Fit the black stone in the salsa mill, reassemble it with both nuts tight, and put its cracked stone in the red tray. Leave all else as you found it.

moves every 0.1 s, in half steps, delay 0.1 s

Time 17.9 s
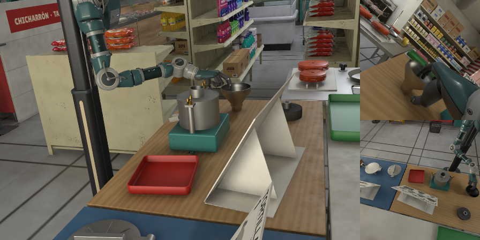C521 R533623654548586483585449483057t515510625i523582625m506583625r490540566l478539559e411594638

R472452511
R474458510l501500500
R483470507
R491484505
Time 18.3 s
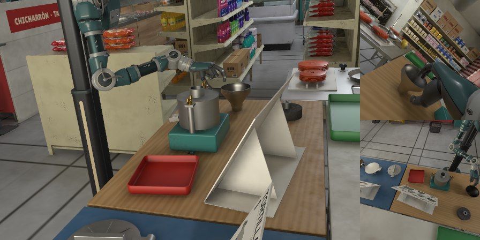C521 R528614656548586483585449483057t515510625i523582625m506583625r490540566l479539560e408594637

R495494503
hold
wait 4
R499500504
hold
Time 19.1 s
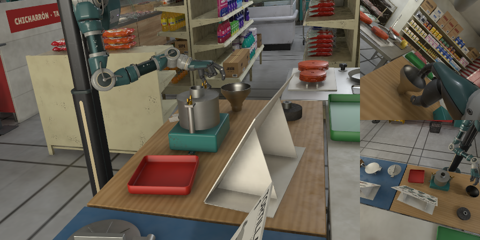C521 R528613656548586483585450483057t515510625i523582625m506583625r490540566l479539560e407594637

hold
hold
R488486486502500502500
R479474468503502507500
R468464448504504511500e493486448
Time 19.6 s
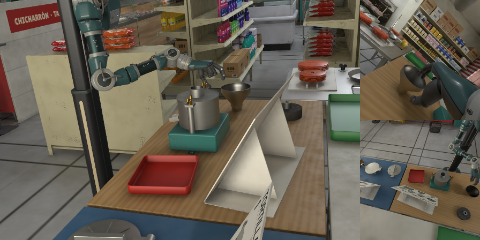C521 R527612655547586483585450483057t516510625i523582625m506583625r490540566l479539560e407594636

R462456437506506515500e492480438
R459450430509508520500e496476438
R460450428510510522500e500474441
R460452428510510524500e504472442
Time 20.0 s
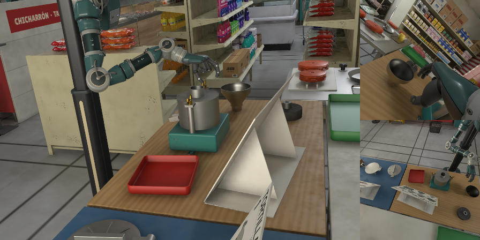C521 R519603642537592486589461477057t515510625i523582625m506583625r490540566l479539560e405590624

R458454426510510524500e506472442
R458454424510510524500e506470444
R458454424510510524500e505466448
R456458424510510524500e499464449
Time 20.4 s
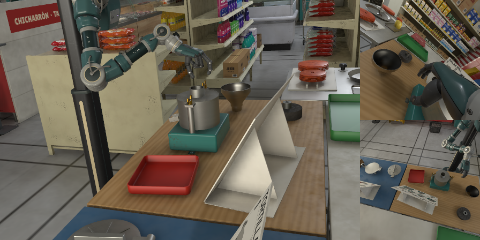C521 R509593625520598492592479467057t516510625i523582625m506583625r490540566l479539560e405584611

R456464425508510522500
R459476430507508517500
R464488439506506513500
R475504459
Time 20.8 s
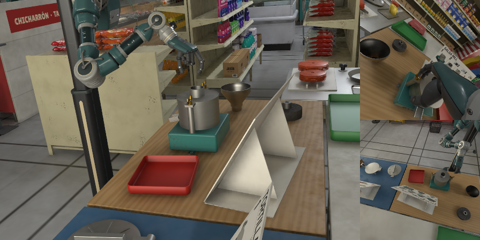C521 R499586609504600498592495460057t516510625i523582625m506583625r490540566l479539560e403577602

R487512482501502504500
R494510497
hold
R500500502
